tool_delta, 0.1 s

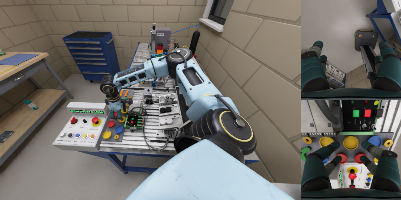R -179 491 355, 0 100 0, -5 0 -100, 44, tips 19 -30 131, 19 30 131, -19 30 131, -19 -30 131. L -443 266 -69, 0 100 0, 70 0 72, 112, tips 19 66 131, 19 -66 131, -19 -66 131, -19 66 131. Base. Head -46 46. Camera 570, 0 72 70, 100 0 0

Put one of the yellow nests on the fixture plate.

R501499531500500500499t500500500i500500500m500500500r500500500 L500500500
